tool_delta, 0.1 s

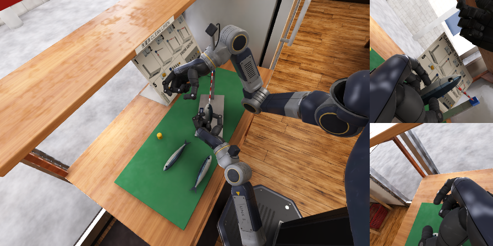R -66 398 359, -34 46 -82, -89 13 44, 25, tips 16 19 107, 16 75 108, 7 43 74, -10 40 66, -21 39 59. L 34 531 400, 17 -11 98, 99 1 -17, 13, tips 17 -27 107, 17 -66 108, 6 -45 63, -10 -43 56, -22 -42 51. Base. Camera 695, -9 83 56, 99 10 0

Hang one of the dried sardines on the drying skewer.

R500500500500500500501t501500500i500500500m500500500r500500500l501500499 L499500511500501500487t500494498i501507497m500500500r500500500l500500500 B500500500
